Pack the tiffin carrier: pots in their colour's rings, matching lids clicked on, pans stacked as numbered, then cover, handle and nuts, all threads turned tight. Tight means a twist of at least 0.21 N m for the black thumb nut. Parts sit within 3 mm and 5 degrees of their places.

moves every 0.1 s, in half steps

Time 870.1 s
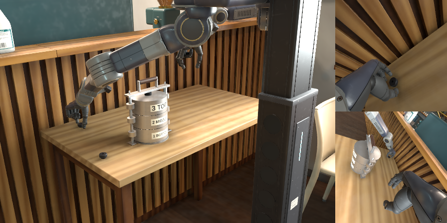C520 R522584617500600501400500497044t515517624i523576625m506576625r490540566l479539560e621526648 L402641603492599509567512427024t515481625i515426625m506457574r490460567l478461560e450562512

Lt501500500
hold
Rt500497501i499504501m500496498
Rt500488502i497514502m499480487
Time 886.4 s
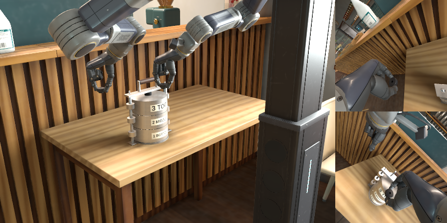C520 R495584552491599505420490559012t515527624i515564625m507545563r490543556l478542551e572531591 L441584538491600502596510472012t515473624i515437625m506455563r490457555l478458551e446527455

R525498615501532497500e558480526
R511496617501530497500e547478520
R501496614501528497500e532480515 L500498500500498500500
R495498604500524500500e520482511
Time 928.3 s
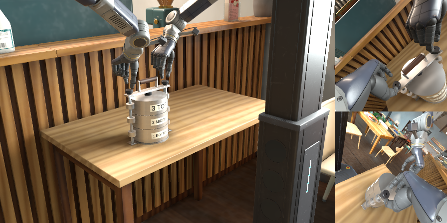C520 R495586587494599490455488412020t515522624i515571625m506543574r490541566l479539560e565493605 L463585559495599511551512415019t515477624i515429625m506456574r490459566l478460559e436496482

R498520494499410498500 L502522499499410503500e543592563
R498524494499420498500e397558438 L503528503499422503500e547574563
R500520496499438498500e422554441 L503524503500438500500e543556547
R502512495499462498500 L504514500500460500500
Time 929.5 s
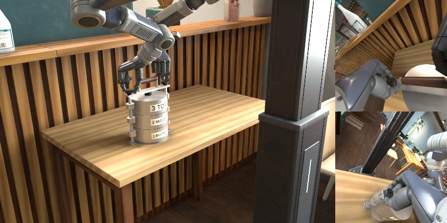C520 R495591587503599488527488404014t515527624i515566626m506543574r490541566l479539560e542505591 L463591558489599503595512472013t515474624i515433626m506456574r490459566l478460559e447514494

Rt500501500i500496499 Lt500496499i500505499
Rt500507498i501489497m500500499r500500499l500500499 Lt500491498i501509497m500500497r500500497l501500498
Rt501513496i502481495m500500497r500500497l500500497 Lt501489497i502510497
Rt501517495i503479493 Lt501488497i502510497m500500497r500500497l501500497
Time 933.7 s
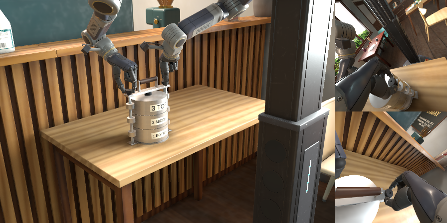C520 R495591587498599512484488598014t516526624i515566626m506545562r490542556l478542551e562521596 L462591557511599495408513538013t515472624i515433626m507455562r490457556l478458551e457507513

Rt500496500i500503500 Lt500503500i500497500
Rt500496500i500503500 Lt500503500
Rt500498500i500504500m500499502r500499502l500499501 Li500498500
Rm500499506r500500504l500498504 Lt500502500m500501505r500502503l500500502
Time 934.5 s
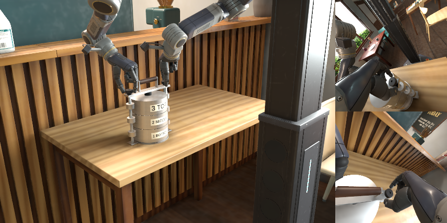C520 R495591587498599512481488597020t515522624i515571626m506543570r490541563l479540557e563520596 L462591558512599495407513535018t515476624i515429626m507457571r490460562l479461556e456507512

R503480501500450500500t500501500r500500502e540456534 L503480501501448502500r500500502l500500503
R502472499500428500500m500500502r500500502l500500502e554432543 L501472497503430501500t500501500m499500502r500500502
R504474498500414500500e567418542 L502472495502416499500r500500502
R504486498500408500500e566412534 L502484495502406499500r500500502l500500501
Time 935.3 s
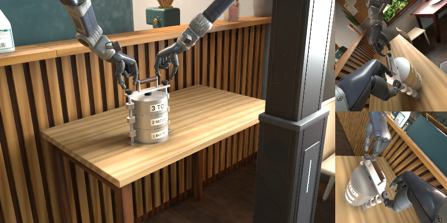C520 R496586587488599503402488514020t515523624i515571626m506543574r490540566l478540559e583489608 L463586558508599509437512424019t514477624i515429626m506457574r490460566l478461560e434492475

R499498503500404500500 L502498499501404502500
R499498503500402500500e453478495 L503498501501404502500
R498498501498402501500e453510495 L503498503503404501500e517468562
R500498500497404499500e459546495 L502498504503404501500e511518543
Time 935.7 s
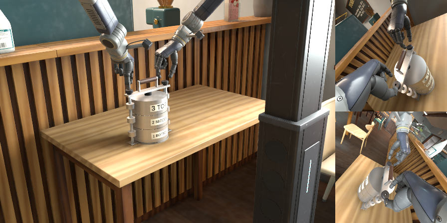C520 R495586587489599495413488452019t515523624i515571626m506543574r490540566l478540559e575484607 L463586558502599512495512401019t514477624i515429626m506457574r490460566l478461560e436481481

R500500500499404498500e449562491 L500500500501404502500e504576509
R502500499501404497500e424558479 L501502497498404501500e507612508
R500504496499406498500e405558468 L500508496498404501500
R498516494499408498500 L501520497498408501500
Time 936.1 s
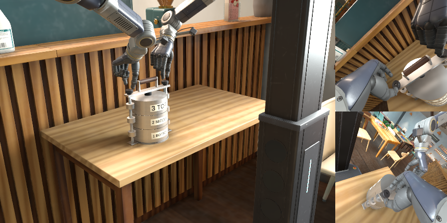C520 R495586588497599489476489404019t515523624i515571626m506543574r490540566l478540559e561496603 L463586558492599509569512429019t514477624i515429626m506457574r490460566l478461560e438499485

R498524494499418498500 L503526501498418501500
R500522494499436498500 L505526502498434501500e544562549
R502514495499458498500 L504518500499456503500e532536537
R502504495500480500500 L504506498501480502500
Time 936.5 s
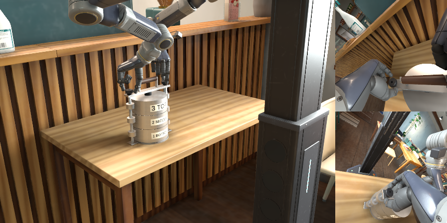C520 R495591587503599488524488404019t515523624i515571626m506543574r490540566l478540559e542504592 L463591558489599503595512470019t514477624i515429626m506457574r490460566l478461560e446513495

R502500495
hold
hold
Rt500505500i500494500 L500500500t501495500i500506500
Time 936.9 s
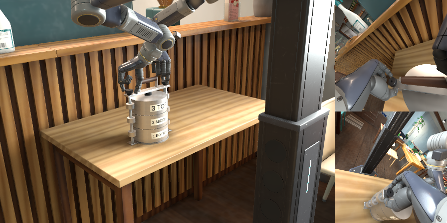C520 R495591587503599489527488404019t515523624i515571626m506543574r490540566l478540559e541505591 L463591558489599504595512472019t514477624i515429626m506457574r490460566l478461560e447513495

hold
R503498497t500505500i500494500 Li500506500
Rt500504500i500499499 Lt500496500i500505499
Rt499500500i500497499 Lt500497499i500506498
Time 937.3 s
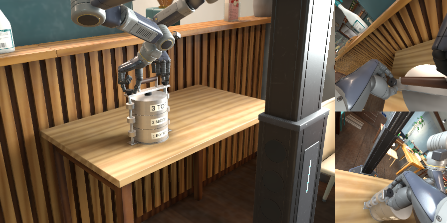C520 R495591587503599489527488404013t515528625i515568626m506543574r490540566l478540559e542505591 L463591558489599504595512472012t515473624i515434626m506457574r490460566l478461560e447514495

Rt500506498i501490497m500500499r500500499 Lt500492498i501510497m500500497r500500497l501500498
Rt501513496i502483495m500500497r500500497l501500498
Rt502518495i503479494 Lt500491498i501510498m501500497r500500497l501499497
Rm500500497r500500497l501500497 Lm500500497r500500497
Rm500500497r500500497 Lm500500497l501500498
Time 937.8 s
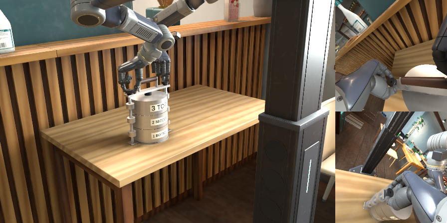C520 R495591587503599489526488404011t515530624i515566625m506544571r491540563l479540557e542505591 L463591558489599504595512472011t515473624i515435626m506457570r490460562l479460557e447514495

R504498498500508500500m500500497l500500498 L501498497500508500500t501491498i502511497m500500497r500500497l500500498
R504498498500528500500t501516495m500500497r500500497l500500498 L501498497500528500500t501490498m500500497l500500498
R504498498500550500500 L501498497500550500500m500500497r500499497l500500498e471462471
R504500498500572500500m500500497r499500497l500501498 L502498499500572500500m500500497r500499497l500499498
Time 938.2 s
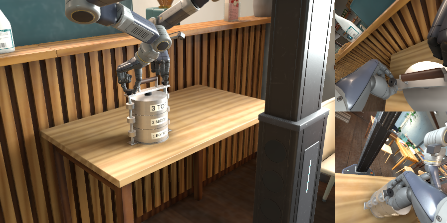C520 R495591587501599488506488401011t514530624i515566626m507544568r491540560l479540554e548503596 L463591558490599506588512453011t516473624i515436626m506457566r490460559l479460554e443509492

R504500498501586502500 L501498497500586500500t499489497i501511497m500500497l500499498e461438447
R504498498501594502500t503516495m500500497r500501498l500501498 L498498496500594500500t500486496i502513496m500499498r500499498l500499498e464444433
R504500498501596502500 L499500498500596500500t500485495i502514495
R504500498501598502500 L497498499502596499500t500483495i503516495m500499499r499499499l500499499
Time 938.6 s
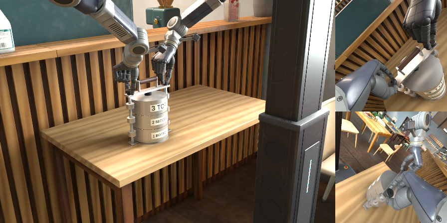C520 R495591587494599491442489419011t514529624i516566626m507544564r490541558l478541552e571498606 L463592558495599510538511408011t516473624i515437625m506456564r490458556l478459552e436497479

R504500498501598502500t503517495m500501498r500501499l500501499 L497498499502598499500t500481494i503517494m500499499r499498499
R502498499499598503500 L496498500502598499500
R501498497499596503500 L496498500502596499500
R499500498501596502500r499501499l500500499 L494500502500596500500e504510516
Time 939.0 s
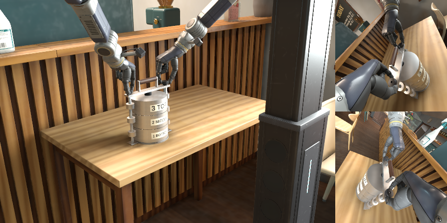C520 R496591587488599497403488479011t515529624i516566626m507545562r490542557l478542551e581491608 L463592558504599511467512406011t516473624i516437625m506455563r490457556l478458551e434489476

R499498498501596502500e455486497 L494500502500596500500
R497498499503596501500e483542496 L494500502500596500500t499482495i502516495
R500500500502598499500e506600489 L496498506502596499500
R502500499502598499500 L496500506500596500500e541552585
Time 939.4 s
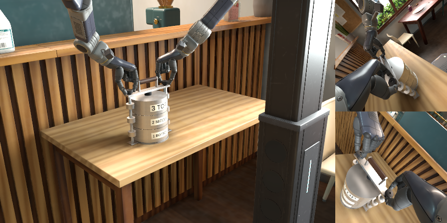C520 R495591586489599506414488550012t514528624i516564625m507545562r490542556l478542551e577499606 L463592557511599506413512453011t517472624i516436625m506455563r490457556l478458551e438495487

R500500500502594499500 L499500507500596500500
R500500500502592499500 L500500504500592500500
R502500499502582499500e444572458 L502500506500582500500i502519493
R502500499502564499500 L502500506500564500500
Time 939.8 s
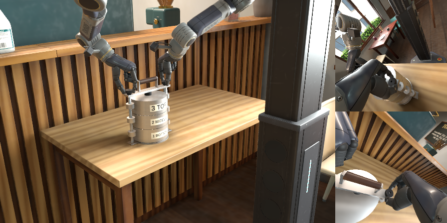C520 R495591586495599511464488593012t515528624i516565626m507545562r490542556l478542551e567517599 L462592558512599497403513519011t517471624i516435626m506455563r490457556l478458551e451504507

R502500499502544499500 L504500505500542500500
R502500499502520499500 L504500505501520502500
L505500502
Rt503519494i502483494r500501500
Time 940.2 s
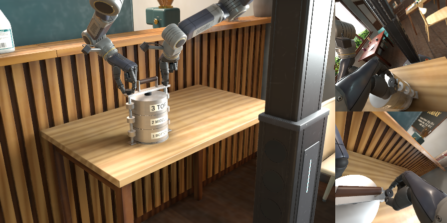C520 R495592586498599512483488598012t515528624i516565626m507545562r490542556l478542551e563521595 L462592558511599495408512538011t517471624i515436625m506455563r490457556l478458551e458507514

R502500499500500500500
Rt502510497i501490497 Lt499491498i502511497
Rt500501500i501499500r500499500 Lt500499500i500501500
Rt500498500i501501500 Lt500501500i500499500
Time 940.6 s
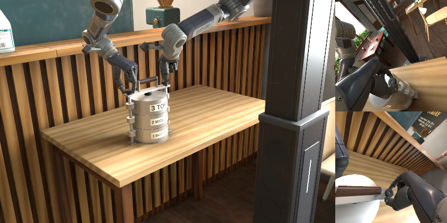C520 R495592586498599512483488598013t516527624i515566626m507545562r490542556l478542551e563521595 L462592558511599495408512538012t517472624i515434626m506455563r490457556l478458551e458507514

Rt499497500i500502500 Lt500502500i500498500
Rt499496500i500503500 Lt499504500i500497500
R502498499t500496500i500504500m500499502r500500502l500499501 L504498500
Ri500503500m500499506r500499504l500499503 Li500498500
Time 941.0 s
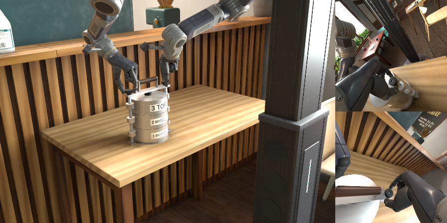C520 R496592587498599512483488598019t515523624i516570626m507544564r490542557l478541551e563521595 L462592559511599495408512538017t517476624i515431626m506455563r490457556l478458551e458507514

Rt500499500l501498506 Li500498500m500501504r500501502l500501501
Rm500500506r500499506l501500504 Lt499501500m500501506r500502506l501502505
Rm500500506l501500502 Lm500500506r500501504l500501503
R502496499500492500500r500499504l500500502 L502494495500490500500t499501500m500500506r501503504l501502505
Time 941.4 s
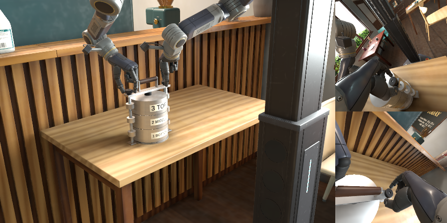C520 R495591587498599512483488598020t515522624i515571626m507543571r490540563l478540556e563521595 L462592559511599495408512537019t516476624i515429626m506456568r490459560l478460555e458507514

R502488499500472500500m500500503r500500502e517472521 L502488495500472500500m500501505r500502504l500500503
R502478499500450500500r500500502e536450535 L503478497500450500500l500500502
R502472499500428500500l500500502e556432542 L503472497502428499500m500500502r500500502l500500502
R504476498500414500500e569418543 L502474495502414499500m500500502r500500502
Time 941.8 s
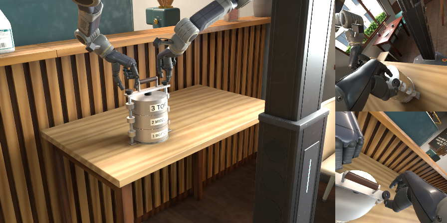C520 R495588587494599511450488586020t515522624i515571626m507543574r490540565l478540558e571512602 L462588559512599499401512503019t516477624i515429626m507457573r490461564l478460558e446500501

R506486498500408500500l501500501e568414535 L502484495500408500500e443462396
R506496498500404500500l501499501e555414525 L502494495500406500500r500499501e459468404
R503498501498404501500 L503498497502404499500r500499501l501500501
R502500504498404501500 L504498498502402499500
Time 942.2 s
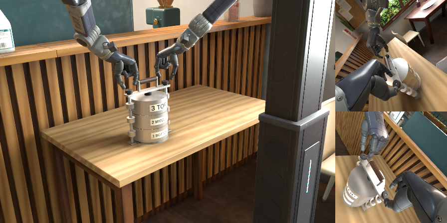C520 R496586587489599503403488523020t515523624i515571626m507543574r490540566l479539560e582493608 L462586558509599508430512430019t516477624i515429626m507457574r490460566l479460559e435492479

R501498502498404501500 L504498498502404499500
R501498502498404501500 L502500499501404502500
R499498503500404500500e453478495 L503500501501404502500
R499498503500404500500 L503498503503404501500e511474547
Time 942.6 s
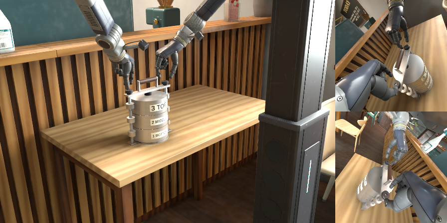C520 R495586587489599495413488453020t515523624i515571626m507543574r490540566l479539560e577483607 L463586559502599512494512401019t516477624i515429626m507457574r490460566l479460560e435483477

R500498500498402501500e452540494 L502498504503404501500e506524530
R499498498497404499500e455568490 L502500499501404502500e505580511
R502500499500406496500 L503502497498404501500
R501504497501406497500e409558468 L501506497498406501500
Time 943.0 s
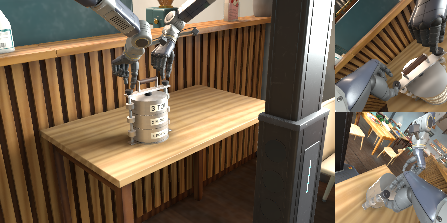C520 R495586588496599490467489406020t515523624i515571626m507543574r490540566l479539560e565492605 L463586559493599510562512422019t516477624i515429626m507457574r490460566l479460560e436495482

R498518494499408498500 L500520500498408501500
R500526496497418499500 L503528501498418501500e546580561
R500520496497436499500 L504526500498436501500e543558552
R502514495499458498500 L504516500499456503500
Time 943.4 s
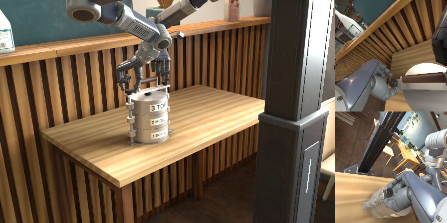C520 R495591588502599488517487402020t515523624i515571626m507543574r490540566l479539560e545503594 L462591559489599505592512463019t516477624i515429626m507457574r490460566l479460560e445510494

R501504493502480499500 L504506498
L502500499500496500500
R503498497
hold
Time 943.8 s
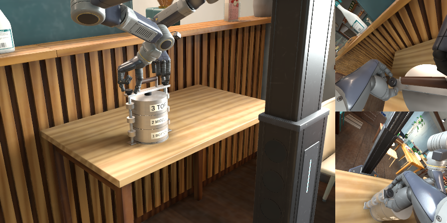C520 R495592587503599489526488404020t515523624i515571626m507543574r490540566l479539560e542505591 L463591558489599503595512471019t516477624i515429626m507457574r490460566l479460560e447513496

hold
Rt500503500i500496500 Lt499498500i500505499
Rt500505500i500494500 Lt499496500i500507499
Rt500505500 Li500506500
